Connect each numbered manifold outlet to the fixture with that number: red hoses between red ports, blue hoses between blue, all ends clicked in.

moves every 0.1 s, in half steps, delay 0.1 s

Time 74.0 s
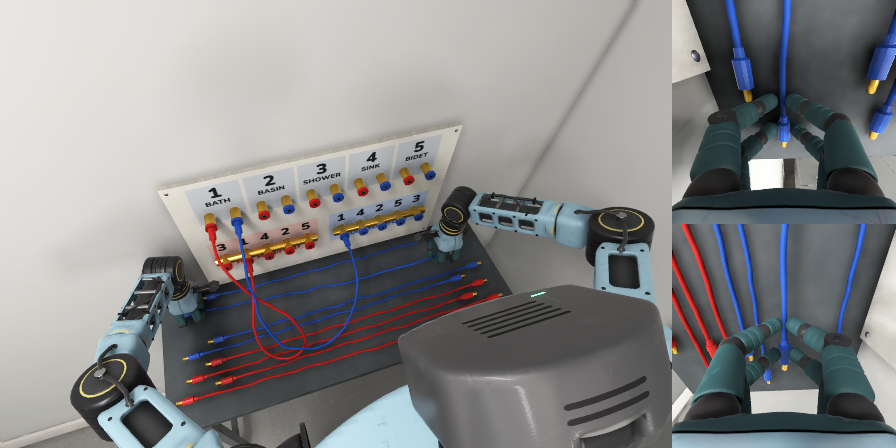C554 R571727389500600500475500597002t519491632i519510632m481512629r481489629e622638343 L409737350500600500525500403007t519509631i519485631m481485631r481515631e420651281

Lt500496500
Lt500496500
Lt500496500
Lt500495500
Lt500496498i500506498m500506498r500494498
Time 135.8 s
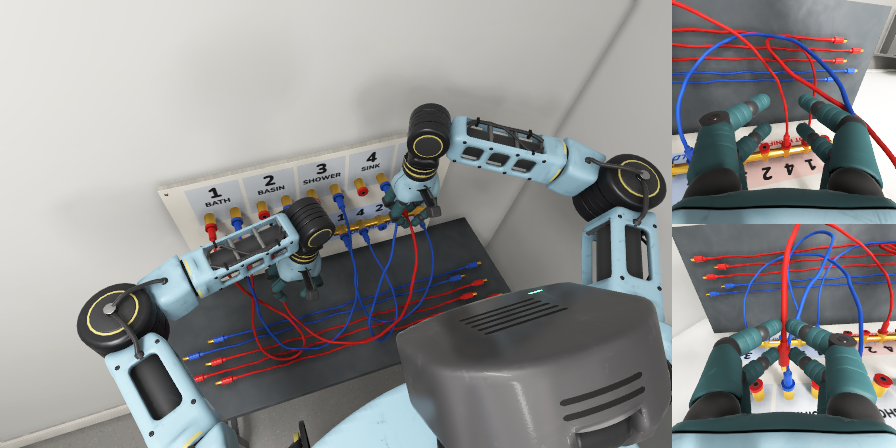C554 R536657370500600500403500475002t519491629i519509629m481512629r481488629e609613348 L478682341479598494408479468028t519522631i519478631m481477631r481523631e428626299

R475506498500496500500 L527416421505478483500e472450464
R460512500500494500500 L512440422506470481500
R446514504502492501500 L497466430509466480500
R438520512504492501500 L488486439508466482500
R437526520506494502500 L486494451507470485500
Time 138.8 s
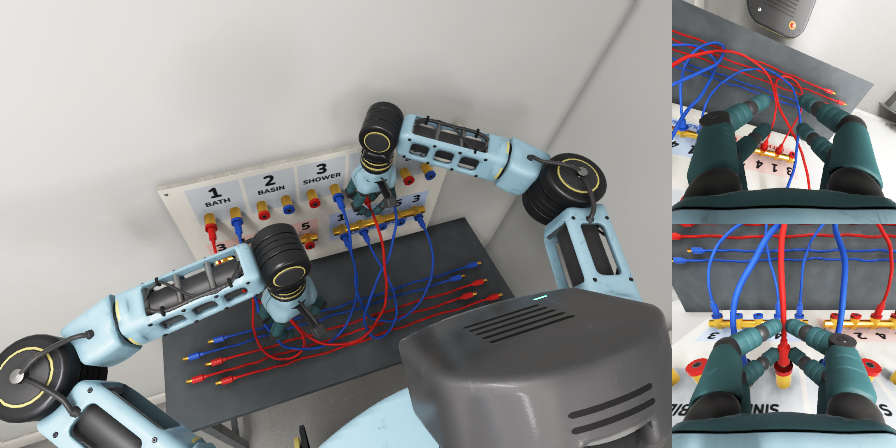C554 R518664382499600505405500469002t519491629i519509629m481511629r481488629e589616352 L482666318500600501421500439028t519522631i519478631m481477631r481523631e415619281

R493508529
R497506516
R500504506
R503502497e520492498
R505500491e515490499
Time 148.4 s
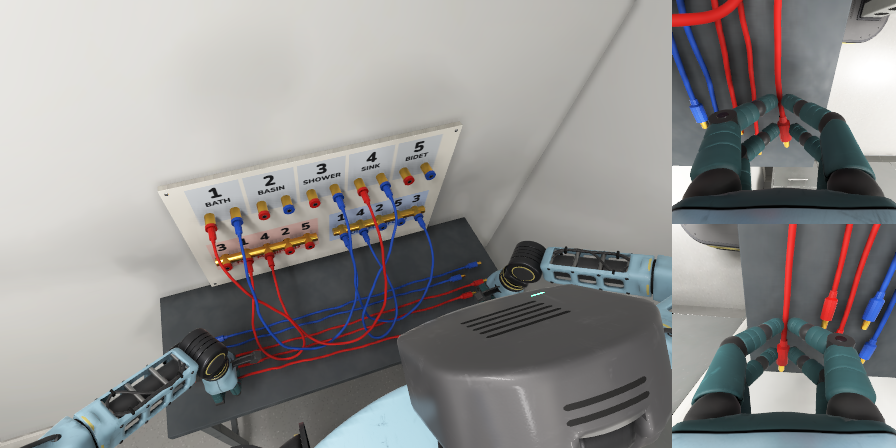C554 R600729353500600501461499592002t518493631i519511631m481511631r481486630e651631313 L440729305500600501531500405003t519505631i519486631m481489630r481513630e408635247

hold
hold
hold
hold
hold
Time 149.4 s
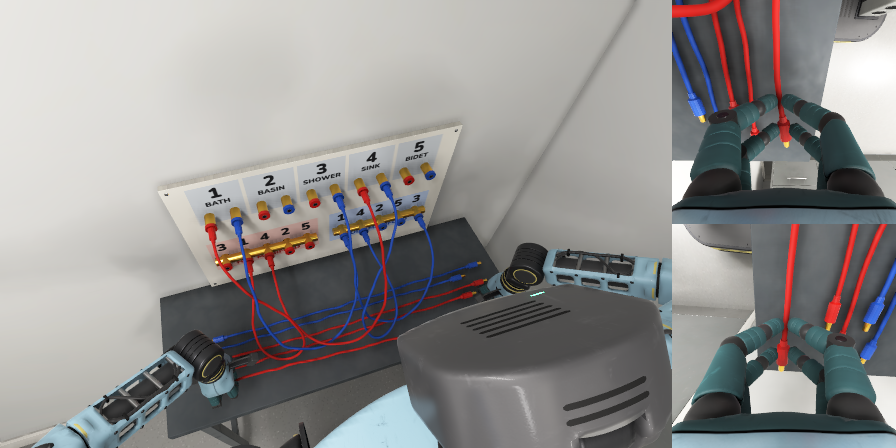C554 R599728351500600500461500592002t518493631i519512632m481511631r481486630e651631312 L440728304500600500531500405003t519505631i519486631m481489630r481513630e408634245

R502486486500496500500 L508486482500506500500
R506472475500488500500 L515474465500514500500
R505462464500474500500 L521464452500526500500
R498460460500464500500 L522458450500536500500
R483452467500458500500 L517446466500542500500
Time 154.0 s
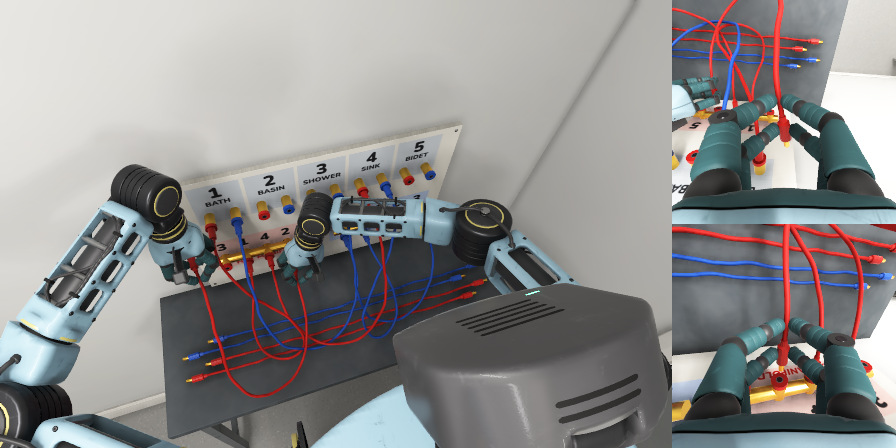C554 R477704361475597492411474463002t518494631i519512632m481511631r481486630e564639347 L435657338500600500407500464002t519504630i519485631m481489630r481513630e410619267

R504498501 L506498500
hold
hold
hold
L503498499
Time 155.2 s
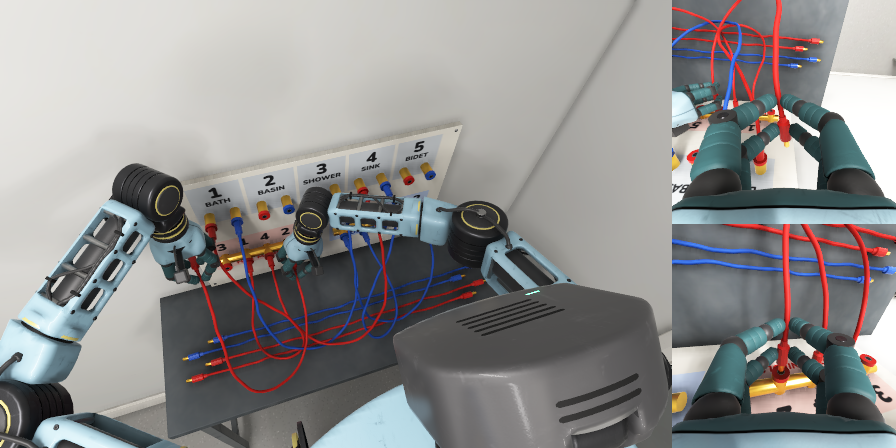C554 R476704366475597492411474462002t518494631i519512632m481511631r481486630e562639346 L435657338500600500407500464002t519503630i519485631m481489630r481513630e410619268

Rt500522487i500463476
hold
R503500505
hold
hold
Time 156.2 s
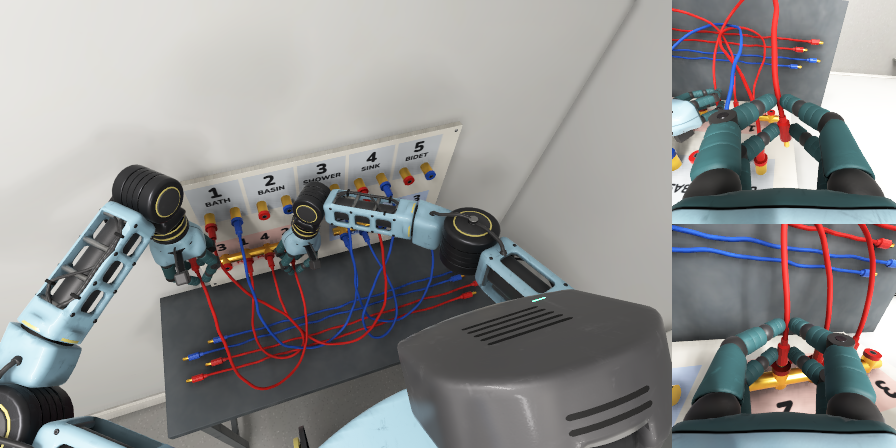C554 R475705369475597492411474461002t518494630i519512632m481510631r481487630e558640344 L436657337500600500407500464002t519503630i519485631m481489630r481513630e410619268

R493506527
R499504516
R503502505
R506500495e522494515
R506498489e521490513
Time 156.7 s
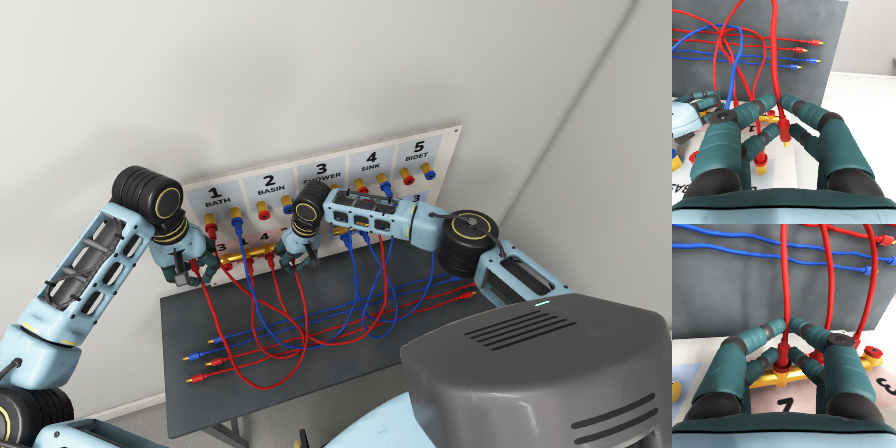C554 R475704370475597493411474462002t518494630i519512632m481510631r481487630e556640343 L435657337500600500407500464002t519503630i519485631m481489630r481513630e410619268

R506498489
hold
hold
hold
hold
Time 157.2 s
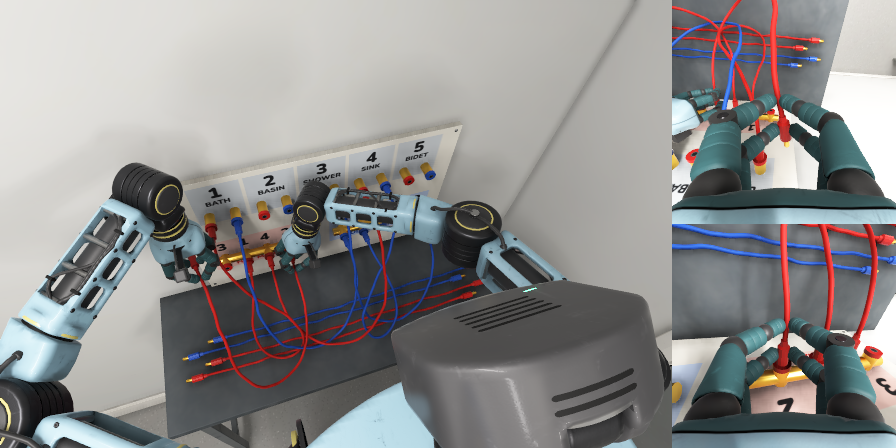C554 R475704369475597493411474462002t518494630i519512632m481510631r481487630e560639345 L435657338500600500407500464002t519503630i519485632m481489630r481513630e410619268

hold
R504498493t500531477i500453459m500457463r500542466
R504498495t500519488i500465476m500469479r500531481
Rt500497498i500492494m500494496r500507497
R505496491t500485501i500509499m500510500r500492501
R512490476t500483501i500511499m500512500r500490501
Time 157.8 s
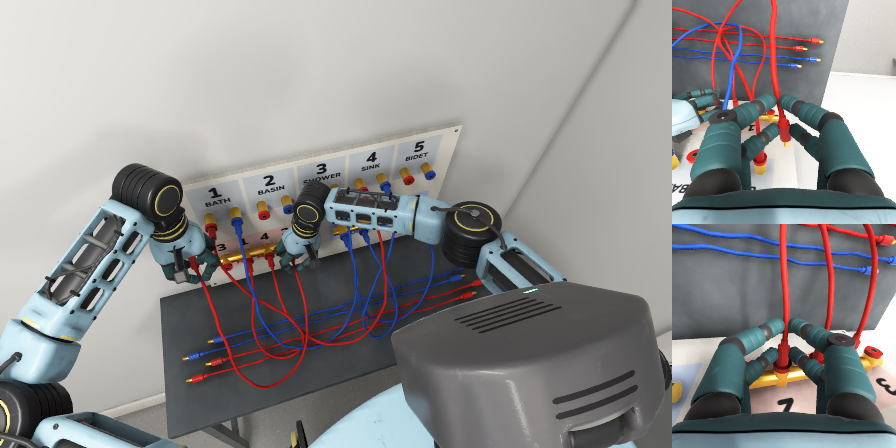C554 R475704369475597493411474462003t518492629i519512631m481512631r481486630e559639345 L435657338500600500407500464001t519502630i519485632m481489630r481513630e410619267

R521482454t500484501i500514500m500513500r500490501
R533474429498506499500t500494501i500507501m500507501r500494501
R540466406496512499500i500502500m500502500r500498500
R545456391495516496500t500502500r500501500e556470522
R544446382495516494500i500499500m500499500
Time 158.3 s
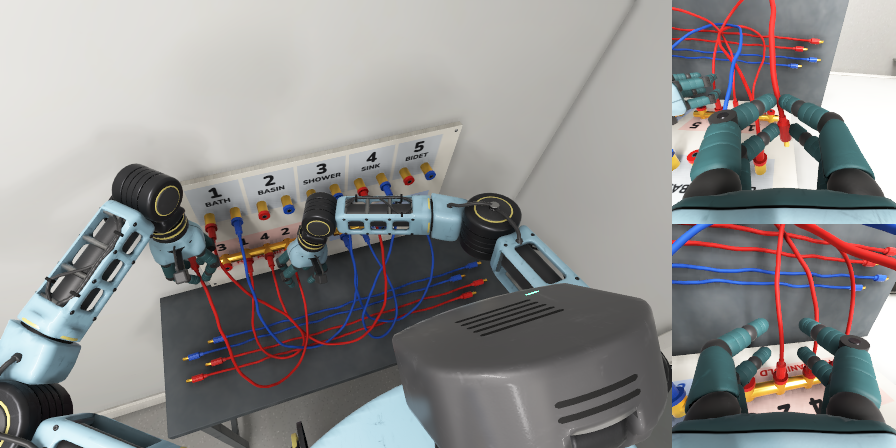C554 R480700357475597493410474466030t518477631i519523631m481523631r481477631e568637348 L435657338500600500407500464001t519502630i519484632m481489630r481513630e410619268

R541438379497514491500m500499500
R541432379500512487500 L504498499
R549430385500512485500 L513500504500502500500
R564434398501514484500 L532502512500506500500
R588448434502520482500e531460508 L565504527500512500500
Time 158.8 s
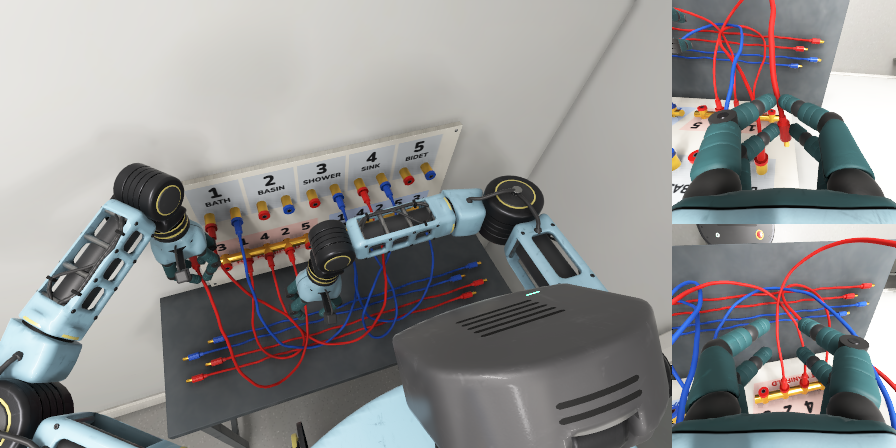C554 R488686332481598496405481475028t518478631i519522631m481522631r481478631e573629351 L436657338500600500406500465001t519502629i519484632m481489630r481513630e410619268

R612466472502524482500e560464511 L597506543502516501500e528496572
R627482509502528482500 L621508555502520501500e539494588
R632494527500528481500 L628512559500520500500
R621496534499526483500 L615514562502518501500
R608498530499524483500 L590518560502516501500
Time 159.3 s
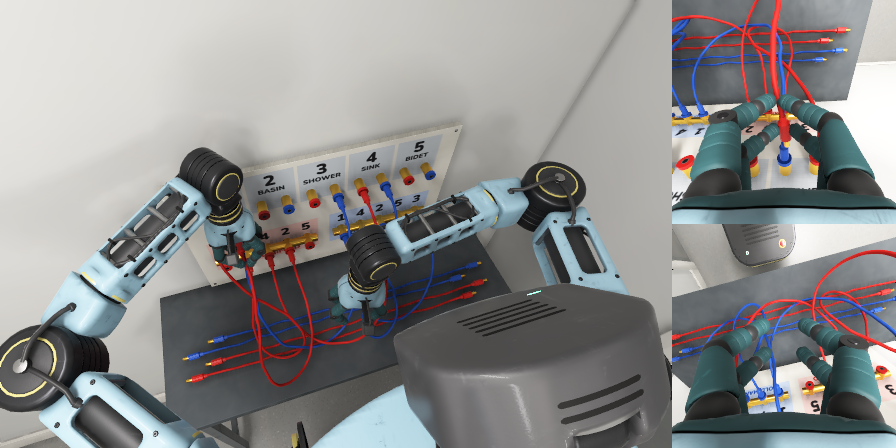C554 R512681329493600499401493493028t518478631i519522631m481522631r481478631e587622353 L457659349500600499403500477001t519501629i519484632m481489630r481513630e416618283

R579500521500518487500 L557520552t500481488
R555500513501512490500 L529518541504504499500
L511512525
R512498502501504496500
hold
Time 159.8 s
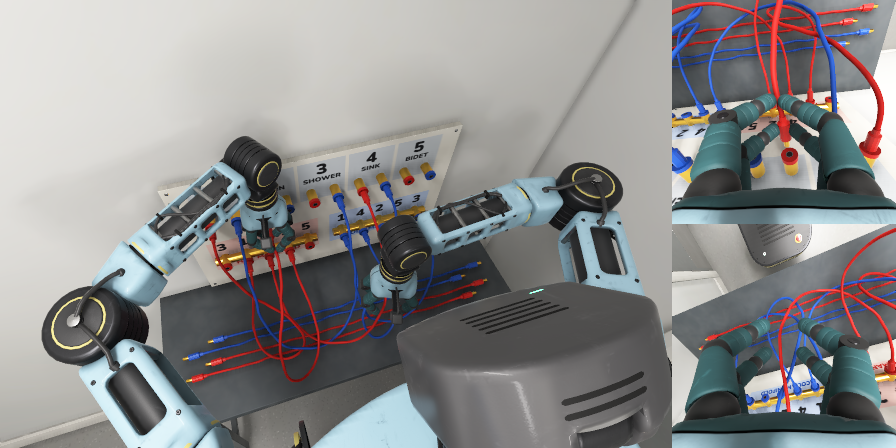C554 R526681333499600500400499503028t518478631i519522631m481522631r481478631e600621352 L467663358500600501402500482001t519501629i519484632m481489630r481513630e425619295

hold
R501500498500500500500
L501498498
hold
L499498497
L499498497
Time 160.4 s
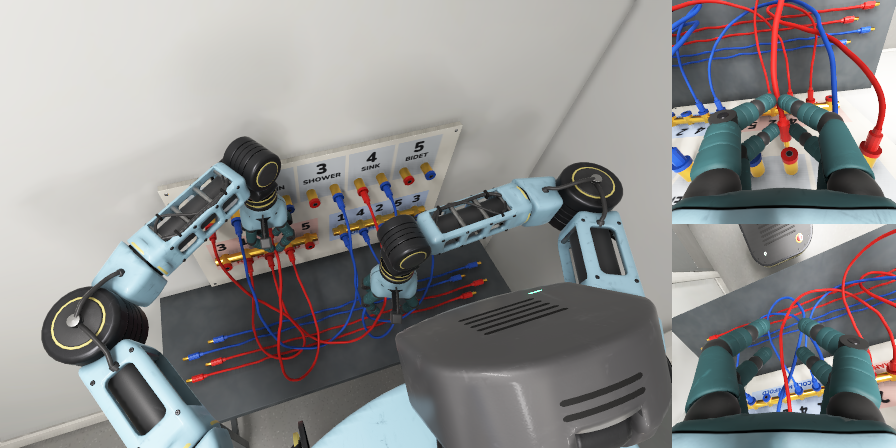C554 R526681333500600500400500504028t518478631i519522631m481522631r481478631e600621352 L467663359500600501402500482000t519501629i519484632m481489630r481513630e425619295

hold
R501500498
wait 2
L498500506502502501500
L494502513504502501500
L492502518
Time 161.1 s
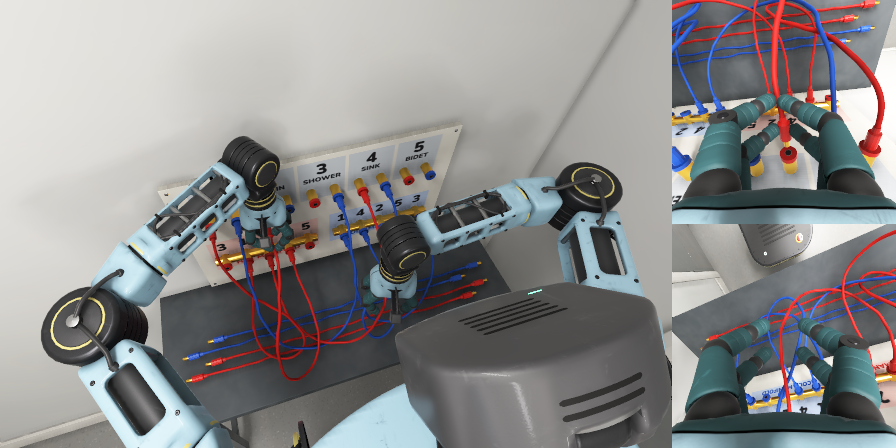C554 R526681333500600500400500504028t518478631i519522631m481522631r481478631e600621352 L467663359500600502402500482000t519501629i519484632m481489630r481513630e425619295

L494502519
L496500520
L496498520
hold
L498498506
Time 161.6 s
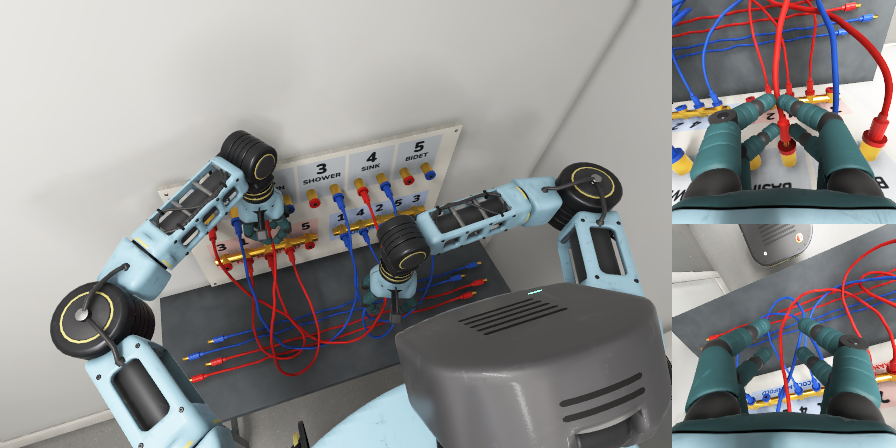C554 R526681333500600500400500504028t518478631i519522631m481522631r481478631e600621352 L465663364499600503401500483000t519500629i519484632m481489630r481513630e427619296

hold
hold
R500500500
L499500504t499479486i500542472m500535476r500466477
L496502513t499473480i500548461m500542466r500459468
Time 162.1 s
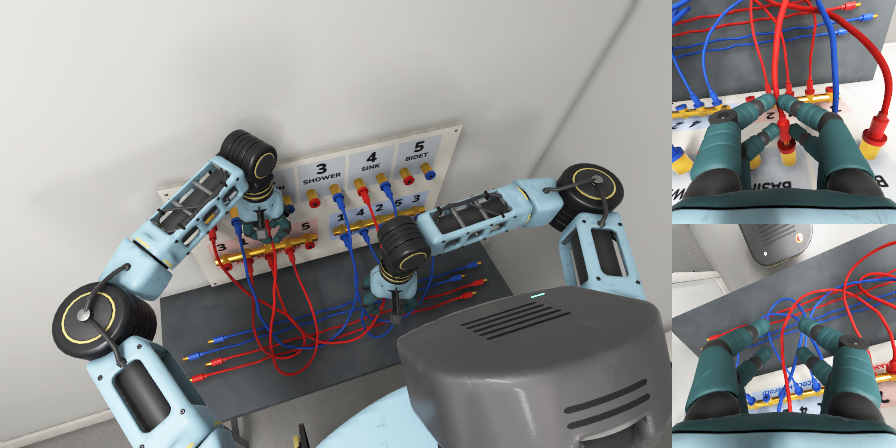C554 R526681333500600500400500504028t518478631i519522631m481522631r481478631e600621352 L465663364499600503401500483001t519500629i519484632m481488630r481512630e427619297

L492504525t499472479i500549459m500543464r500458466
L490508532t499472478r500458465
L488510538
L488510536
L490508532
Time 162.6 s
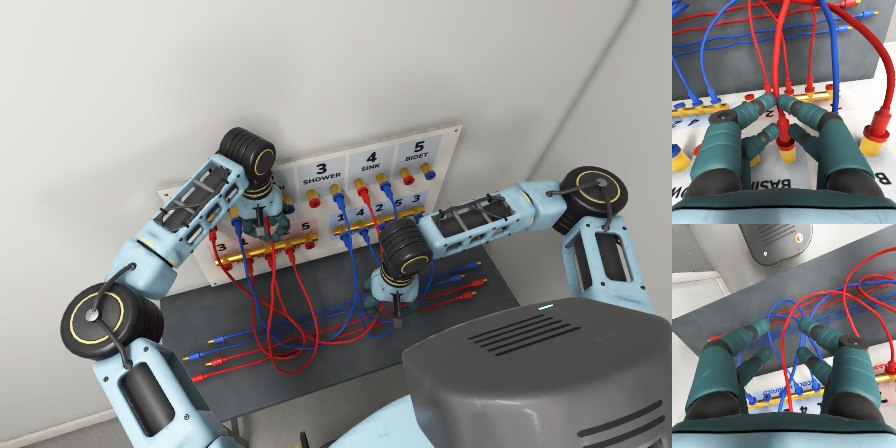C554 R527680331500600501400500504028t518478631i519522631m481522631r481478631e600621352 L464663366499600503401500483000t519500629i519484632m481489630r481512629e429620299

L495506517
L498506506
L501502496
L503500490e490492491
L505500491
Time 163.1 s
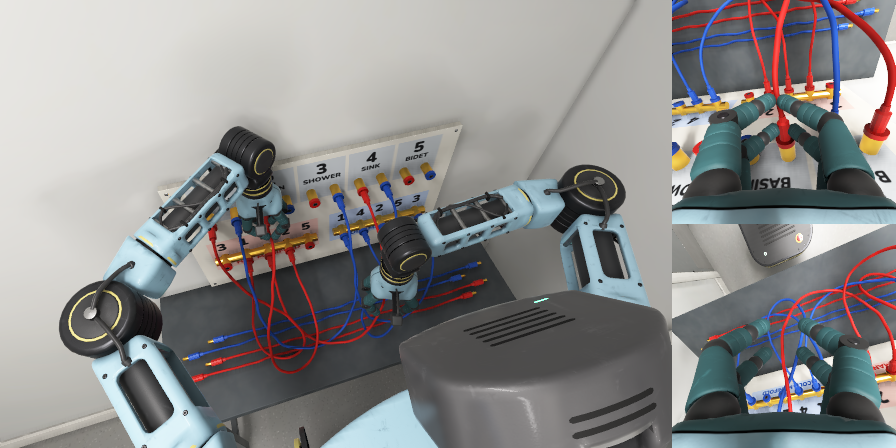C554 R526681333500600500400500504028t518478631i519522631m481522631r481478631e600622352 L464663366499600503401500483000t519500629i519484632m481489630r481512629e428620298

hold
hold
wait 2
L502500494t499476482i500546464m500540469r500461471
L501500496t500492493i500530483m500524486r500477487
Lt500513501i500504496m500499499r500501499
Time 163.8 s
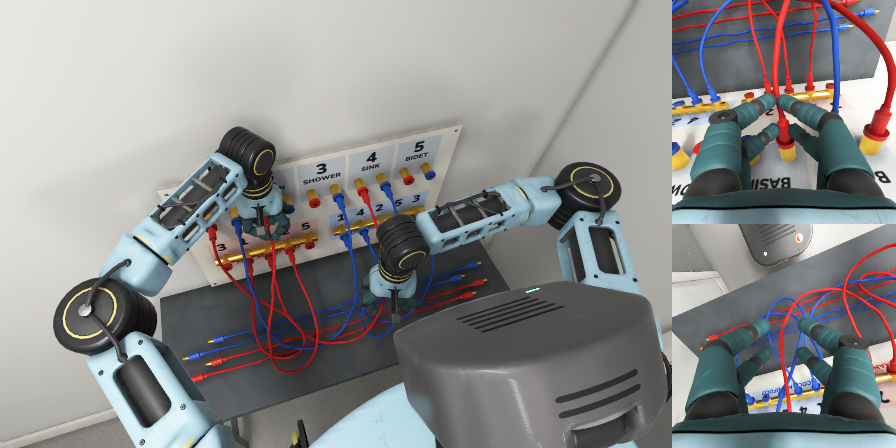C554 R526681333500600500400500504028t518478631i519522631m481522631r481478631e600621352 L464663366499600503402500483000t519500629i519484632m481489630r481512629e427618297

L502498492t499521503i500494499m500490501r500510502
R504500499 L506482481500498500500t499523504i500491500m500488502r500511502
R512500502500504500500 L507464464500494500500t500515502i500489501m500488501r500511501
R531502510500510500500 L508458442498480499500t500505501i500495501m500495501r500505501
R551504516500516500500e559496487 L506464422496468499500t500499500m500499500r500501500
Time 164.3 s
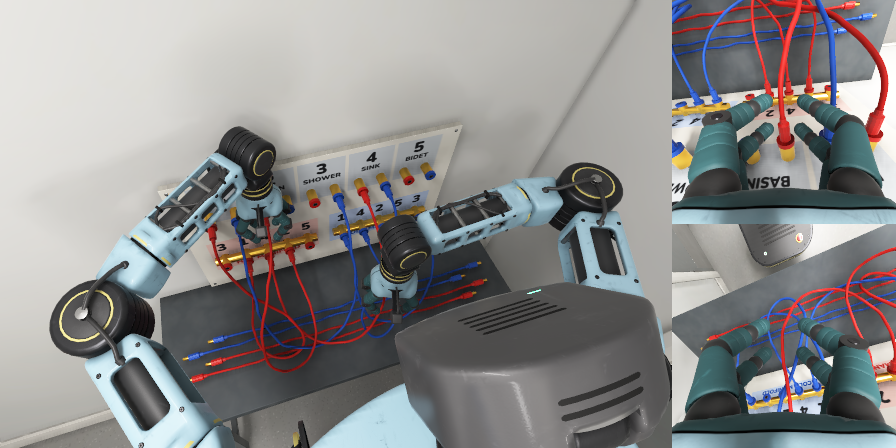C554 R527681334500600500400500505028t518478631i519522631m481522631r481478631e602622351 L465660362499600504402500481030t519524631i519478631m481477631r481523631e425617295

R568506524500522500500 L499476410494458498500
R578506527500524500500 L494484408494454498500i500501500r500498500
R583508529500526500500 L480494410496452499500m500501500e459500439
R587510530501528498500 L466506416496450499500r500499500e457502430
R592510533501530498500 L450518421496450499500
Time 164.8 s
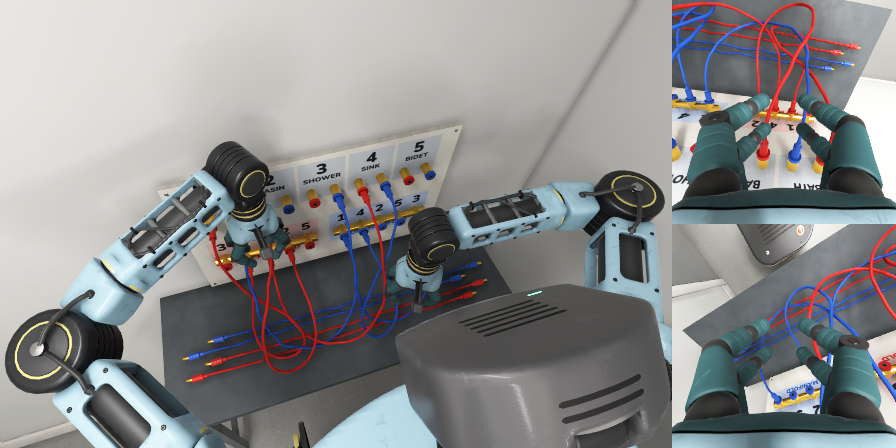C554 R540682338499600500402499519028t518478631i519522631m481522631r481478631e616622347 L464656346499600501411500455028t518522631i519478631m481477631r481522631e418617286

R596510535501532498500 L436528423496452499500
R600510536501534498500 L427536426498452499500
R602510536501534498500 L424538430498452499500
R603510539501534498500 L423540432498452499500
R603510539501534498500 L422542433498452499500
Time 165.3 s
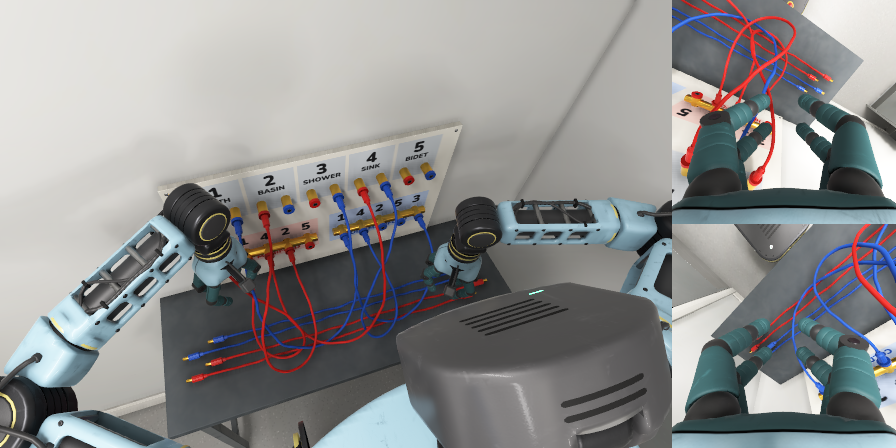C554 R561684346499600500409499542028t518478631i519522631m481522631r481478631e636624333 L451662330500600500433500426028t518522631i519478631m481478631r481522631e410620267

R599514540501534498500 L424546440499452502500
R594520542501536498500 L426554447499452502500
R584528547501538498500 L431566459499452502500
R572538552501540498500 L435578473498452499500
R557550558501540498500 L444592493500452500500
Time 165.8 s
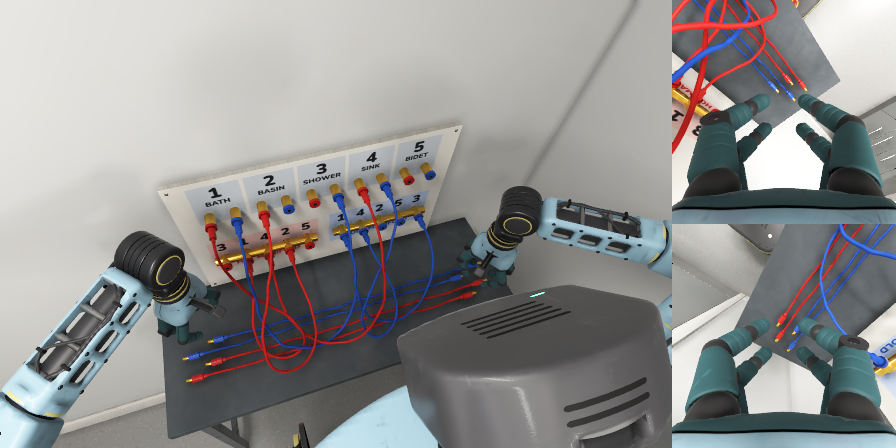C554 R583689356499600500425500566028t518478631i519522631m481522631r481478631e649626317 L433674318500600500466500406028t518522631i519478631m481478631r481522631e407625245

R545558563501542498500 L450606507500454500500
R532566565503544499500 L455616522499454502500
R525572567503544499500 L459624529499456502500
R521574565503544499500 L460626533501456503500e499522548
R519574567502544501500 L463626537502456501500e502526553
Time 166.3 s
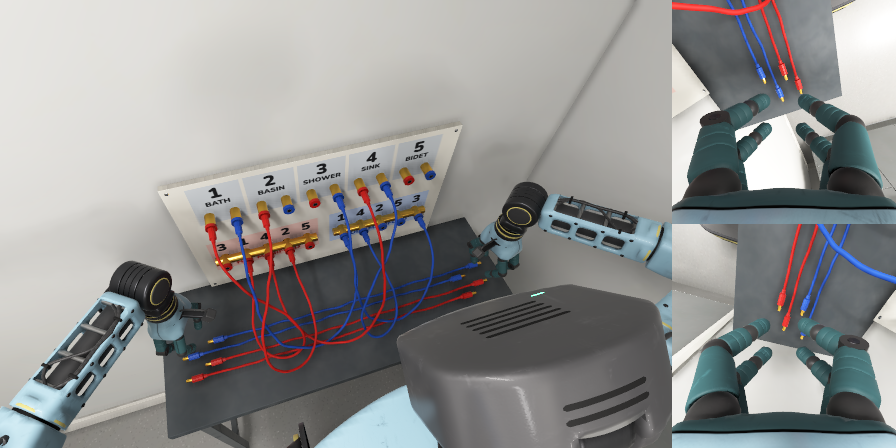C554 R591701368500600499447500585028t518478631i519522631m481522631r481478631e647628320 L423695320501600499497499400028t518522631i519478631m481478631r481522631e407628247

R517576564502544501500e467512546 L467624538504456501500e505526563
R514576563502542501500 L478620537502458501500e509536564
R505576556503532499500 L506600540503468503500e512534567
R496576545503520499500 L537580541501480503500
R487572534 L564556543
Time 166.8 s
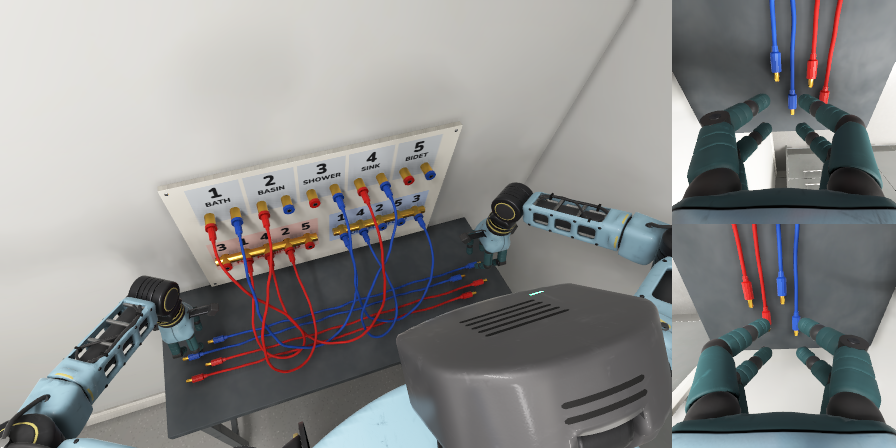C554 R595717382500600499475501597028t518478631i519522631m481522631r481478631e640631329 L417722328501600499528499404028t518522631i519478631m481478631r481522631e409635259

R484564524502504501500 L573540540
R486550519 L566526531
R488534511 L548516520
R492518504 L527508508503500499500
hold
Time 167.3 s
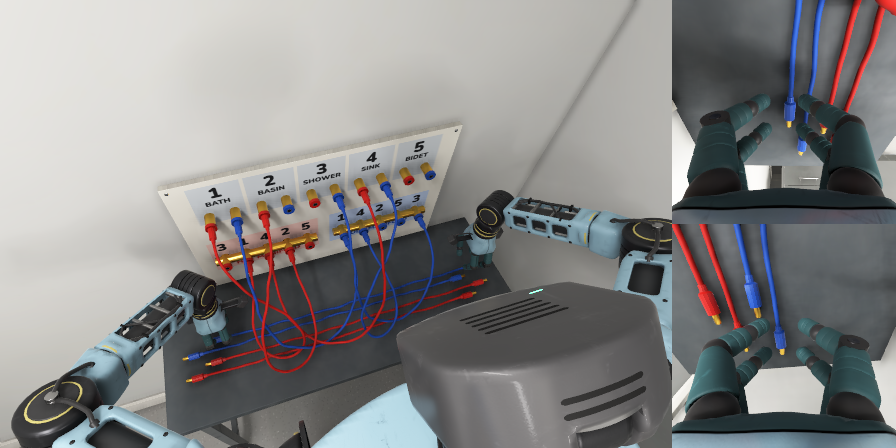C554 R592730388500600499480501598028t518478631i519522631m481522631r481478631e633637336 L430731336500600499532499405028t518522631i519478631m481478631r481522631e412640271

R499500497502500501500
hold
L500498500
R501500498 L500500500
R499508497 L504506499
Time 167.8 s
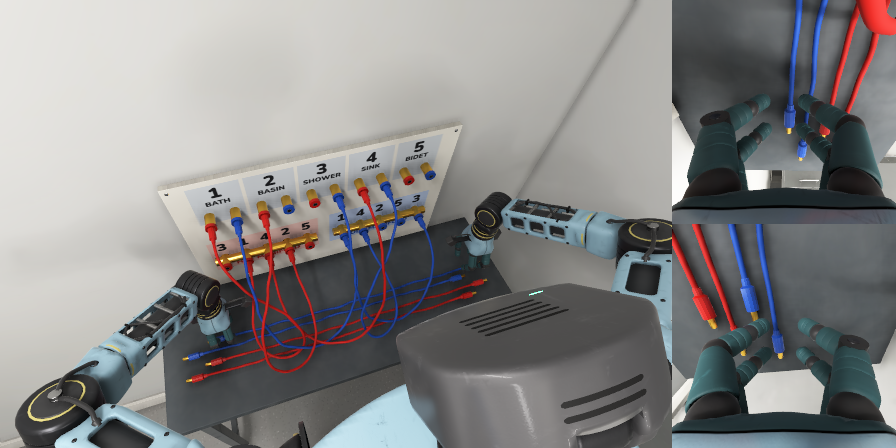C554 R592731388500600500480500598028t518478631i519522631m481522631r481478631e632637336 L431731337500600500532500405028t518522631i519478631m481478631r481522631e412641271

R499516497 L505516497500498500500
R499524497 L505524497
R499526497 L503528499
R499528497 L501528498
R501526496 L501526498
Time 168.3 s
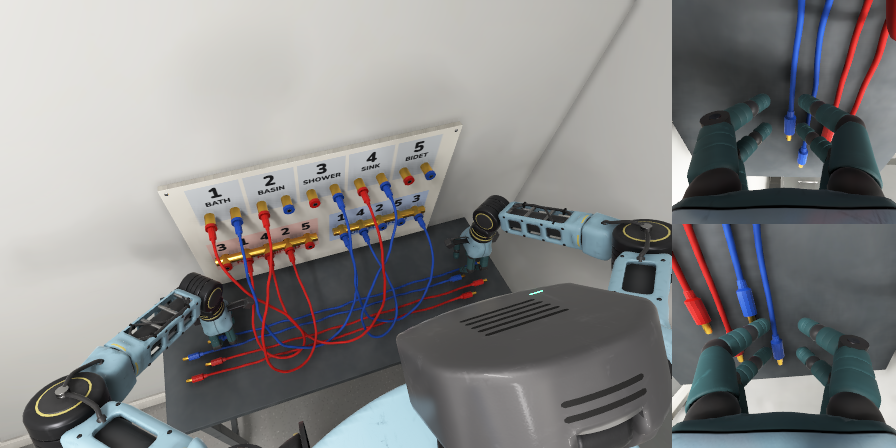C554 R591735388500600500480500598028t518478631i519522631m481522631r481478631e631639337 L432735337501600500533500406028t518522631i519478631m481478631r481522631e413642272

R501518496 L501518498
hold
Rt500504500i500496500m500496500r500504500 Lt500495500i500505500m500505500r500495500
hold
Lt500495500
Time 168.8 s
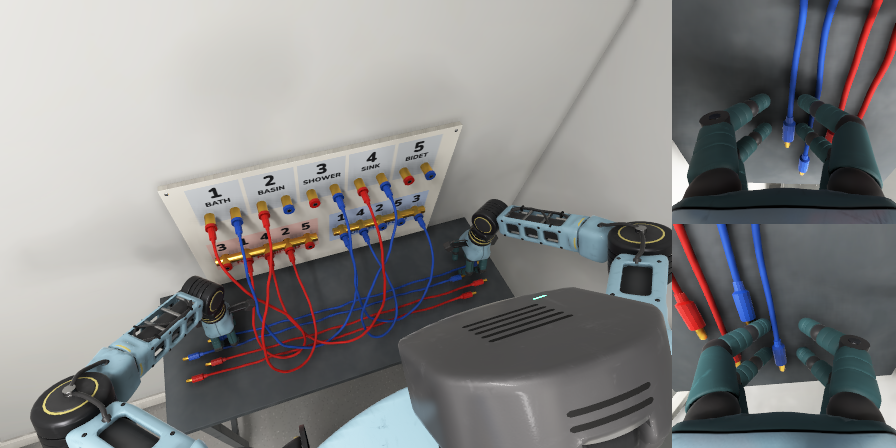C554 R592737388500600501480499598027t518479631i519523631m481522631r481479631e630640337 L432737337500600500533500406027t518522631i519478631m481478631r481521631e414644274

Rt500504500i500496500m500496500r500504500 Lt500495500i500505500m500505500r500495500
Ri500496500m500496500 Lt500495500i500505500m500505500r500495500
Rt500504500i500496500m500496500r500499500 Lt500495500i500505500m500505500r500495500
Rt500504500i500496500m500496500 Lt500495500i500505500m500505500r500495500
Ri500496500m500496500 Lt500495500i500505500m500505500r500495500
